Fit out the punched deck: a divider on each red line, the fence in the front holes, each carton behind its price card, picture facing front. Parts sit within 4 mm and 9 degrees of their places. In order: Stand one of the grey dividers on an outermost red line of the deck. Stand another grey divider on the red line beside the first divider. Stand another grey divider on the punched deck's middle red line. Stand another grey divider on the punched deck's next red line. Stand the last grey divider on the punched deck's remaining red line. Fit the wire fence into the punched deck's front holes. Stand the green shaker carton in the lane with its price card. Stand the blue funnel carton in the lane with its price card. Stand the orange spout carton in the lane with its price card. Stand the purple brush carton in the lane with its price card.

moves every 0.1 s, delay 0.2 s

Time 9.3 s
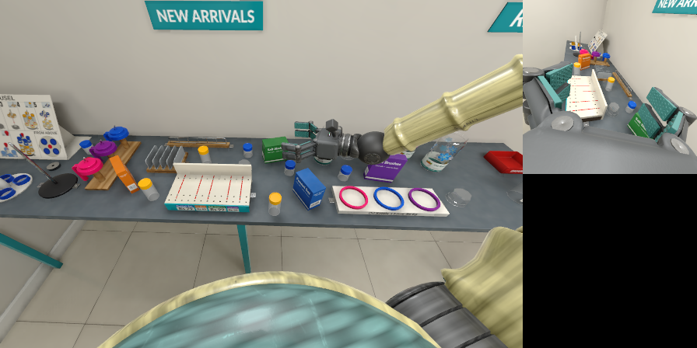C547 R525591375410517540541504591112e635485307

hold
B503500506
B511500521
R498501502 B520501539
R496502504 B525501550
B525501549
B520501539
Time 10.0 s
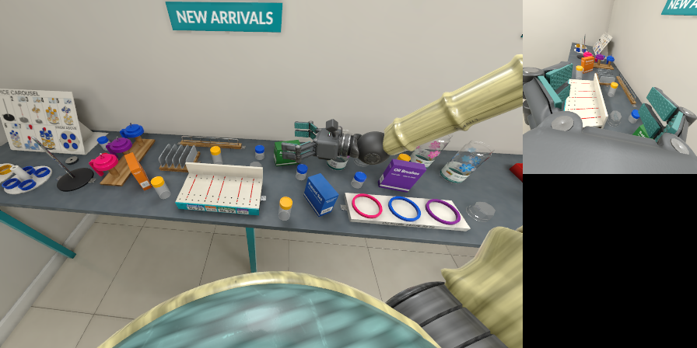C547 R525591375410517540541504591112e637485304

B512500523
B507500501
R502499498 B511500480
B520499461
R501501502 B525499450
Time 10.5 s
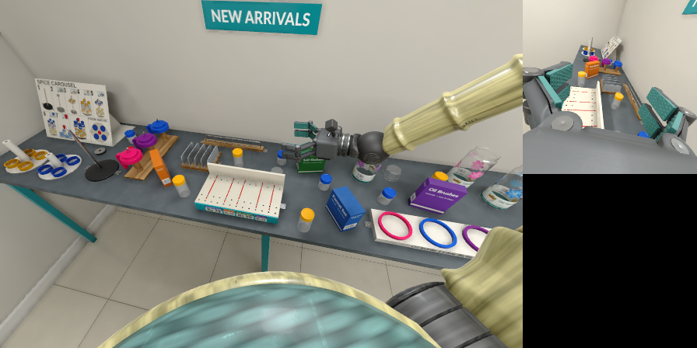C547 R525591375410517540541504591112e634485308

R501501501 B525499450
B521499459
B513500475
R498499499
R496500500
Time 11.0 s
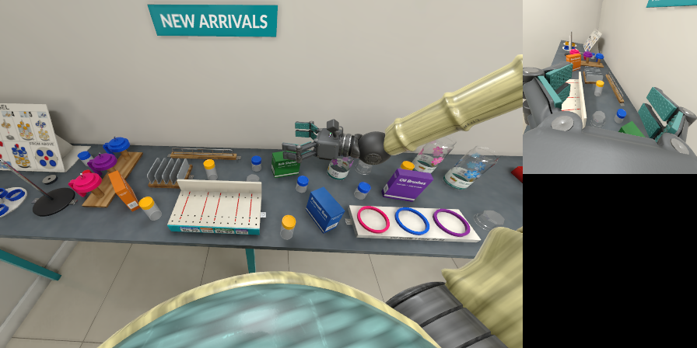C547 R526591375410517539541504591112e634485307

hold
hold
hold
R492500501500499500460
R484500503500497499460
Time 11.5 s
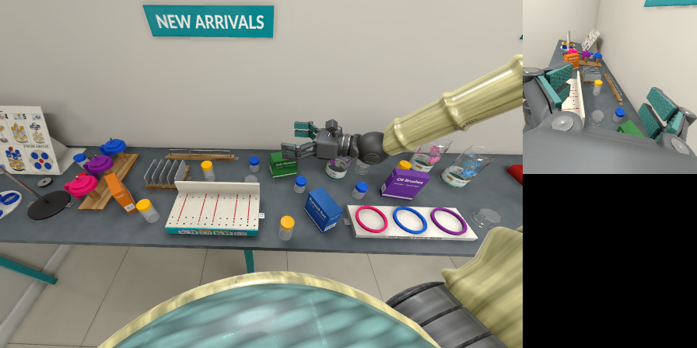C547 R525591375410517540541504591112e635485307

R476503505499491498460
R472506506499486497460
R475506505500483497460e467494528
R480505503500482496460
R483504502499481496483
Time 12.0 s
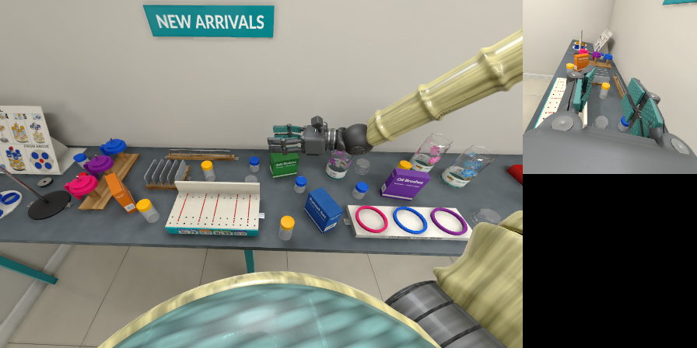C547 R516592377406520528529504596056e628485316

R484504502499481496500
R486505502500481496500
R487504502501482496500
R487504501501482496500
R487503501501481497500e461500520
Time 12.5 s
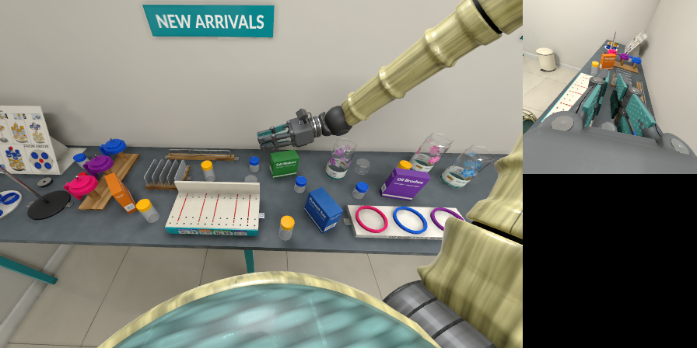C547 R506595379404528490491504599015e607481329

R487503502501481497500
R487504502501482496500
R487504501502482497500
R488504501502481497500
R488504502502481497500
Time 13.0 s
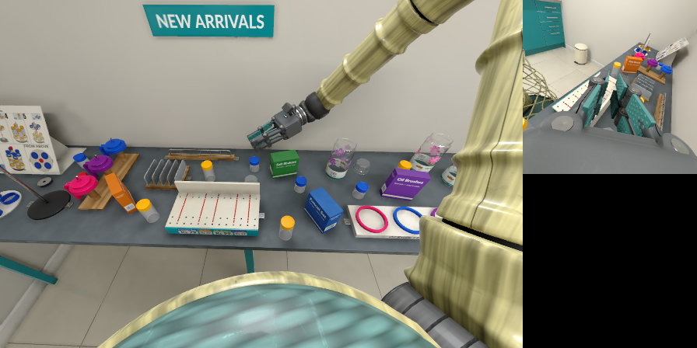C547 R499597380416534459457504590015e587481339

R488504503502482497500
R487504502503482497500
R488504501503481497500
R488504501503481498500
R488504502503482498500
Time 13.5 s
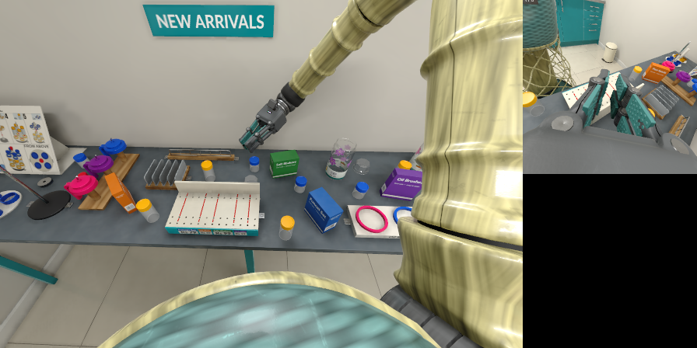C547 R493599381437541434428503570015e569485347

R488504502503482498500
R488504502503482498500e465509507
R487504502504481499500
R488504502504481499500
R489504503504482499500
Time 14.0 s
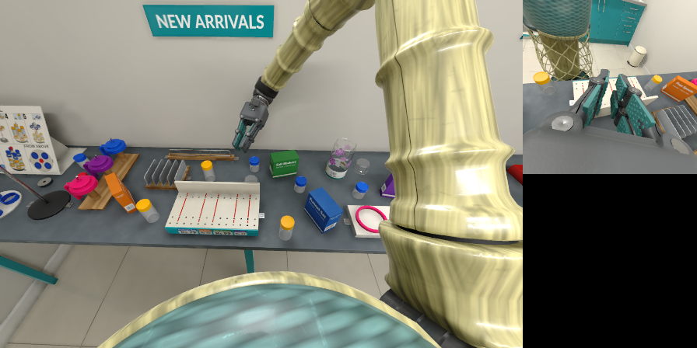C547 R487602382465547419409503541015e551490352

R488504503503482499500
R488504502503481499500
R488504502504481500500
R488504502504481500500
R489504503504481500500
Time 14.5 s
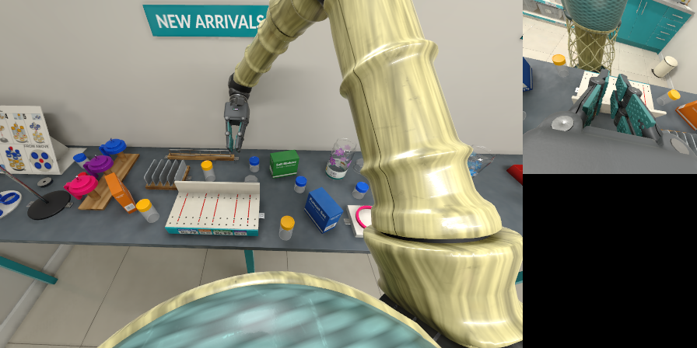C547 R481604384493552415401503510015e535496354

R489504503504482500500
R488504503504482501500
R488504503504481501500
R488504503504481501500
R488504503503482502500
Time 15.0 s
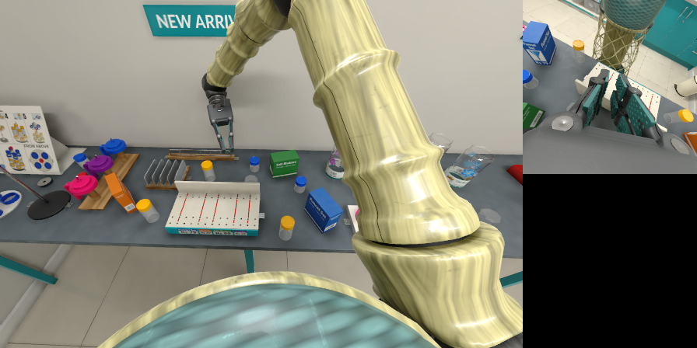C547 R474606386524559423404502472015e521500353

R488504503503481502500
R489504504503481502500
R488504503503481502500
R488504503504482502500
R488504503503482503500
